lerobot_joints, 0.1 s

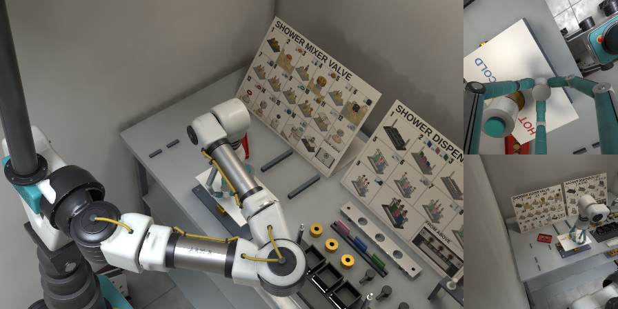R joints 101 59 -82 139 103 -97 -36, 424 -189 112, 0 0 -100, -45 89 0, 21, tips 0 -17 199, 16 9 199, -14 9 199. Torso joints 288. Camera -202 -833 1417, 43 44 -79, 75 -66 4
{"j1.pos": 101.3, "j2.pos": 59.2, "j3.pos": -81.5, "j4.pos": 139.1, "j5.pos": 102.5, "j6.pos": -96.9, "j7.pos": -36.0, "grip.pos": 12, "thumb_x.pos": 0.0, "thumb_y.pos": -16.5, "thumb_z.pos": 198.7, "index_x.pos": 15.6, "index_y.pos": 8.9, "index_z.pos": 198.6, "middle_x.pos": -14.5, "middle_y.pos": 8.7, "middle_z.pos": 198.8, "t1.pos": 288.4}

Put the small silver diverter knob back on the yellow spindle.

{"j1.pos": 101.1, "j2.pos": 59.2, "j3.pos": -81.7, "j4.pos": 139.1, "j5.pos": 102.3, "j6.pos": -96.7, "j7.pos": -36.0, "grip.pos": 4, "thumb_x.pos": 0.0, "thumb_y.pos": -12.5, "thumb_z.pos": 197.7, "index_x.pos": 9.6, "index_y.pos": 5.8, "index_z.pos": 196.6, "middle_x.pos": -8.4, "middle_y.pos": 4.7, "middle_z.pos": 196.8, "t1.pos": 288.3}
